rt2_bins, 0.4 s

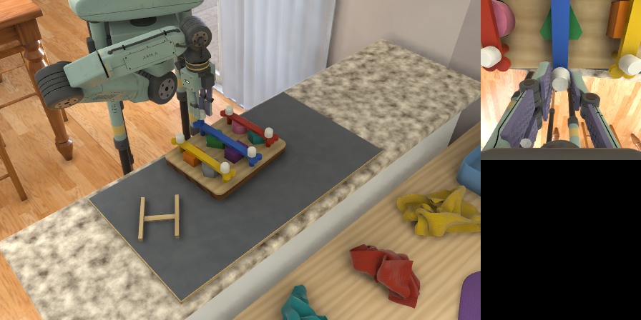R 407 109 133, 0 0 -100, 51 -86 0, 22. Base. Camera 1500 -88 954, -71 20 -68, 28 96 0

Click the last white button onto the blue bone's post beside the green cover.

0 128 128 119 128 128 128 254 128 128 128
